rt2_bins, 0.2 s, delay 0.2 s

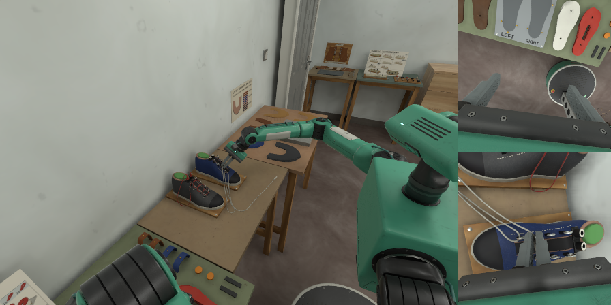R 747 -279 109, 53 32 -78, 84 -6 55, 5. L 456 533 367, 0 0 -100, 0 -100 0, 110. Base. Camera 314 599 817, 35 -76 -54, -91 -41 -2

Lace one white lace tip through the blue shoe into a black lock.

0 129 125 127 128 128 128 255 128 128 128 128 128 128 0 128 128 128
